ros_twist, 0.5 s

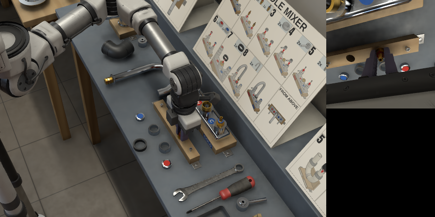R 616 -216 40, 0 1 -100, 1 -100 -1, 16. Base. Camera 214 -896 1108, 29 57 -77, 90 -45 0

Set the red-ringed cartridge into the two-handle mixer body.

twist: {linear: {x: 0.007, y: 0.010, z: 0.083}, angular: {x: 0.00, y: 0.00, z: 0.51}}
gripper: {position: 0.000}
cmd_vel: {linear: {x: 0.000, y: 0.000}, angular: {z: 0.000}}
